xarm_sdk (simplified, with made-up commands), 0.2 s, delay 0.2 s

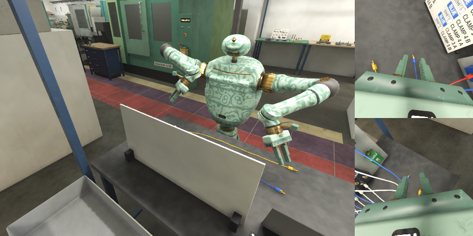R 467 -220 244, 47 -45 -76, -69 -72 -1, 31. L 526 441 155, 32 56 -77, 87 -49 0, 31. Base. Camera 1230 405 701, -68 -52 -52, -60 80 -1
right.set_servo_cartesian([466.9, -220.4, 244.1, -179.6, -40.3, -44.3])
right.set_gripper_position(239)
left.set_servo_cartesian([525.9, 440.9, 155.1, -179.9, -39.9, 60.4])
left.set_gripper_position(239)
base.move(0.0, 0.0, 0.0)

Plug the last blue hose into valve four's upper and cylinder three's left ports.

right.set_servo_cartesian([473.1, -223.2, 220.6, -179.7, -40.2, -45.2])
left.set_servo_cartesian([531.2, 443.5, 143.1, -179.9, -39.9, 60.8])
base.move(0.1, 0.0, 0.0)
